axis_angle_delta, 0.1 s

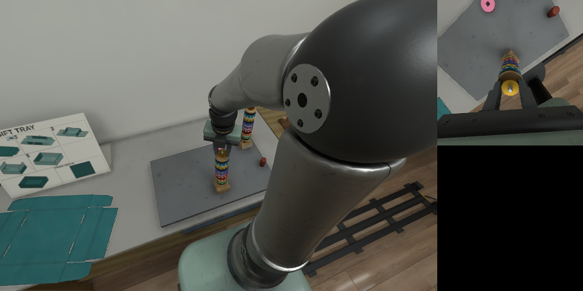R 357 -12 297, 0 0 -100, -53 -85 0, 30. Base. Head -19 52. Camera 3 125 818, 58 -20 -79, -33 -94 0

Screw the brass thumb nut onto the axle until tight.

rotation: 0.00 0.00 -1.00 24.3; gripper: 1.8
base: 0.0 0.0 0.0
head: -0.2 -0.1
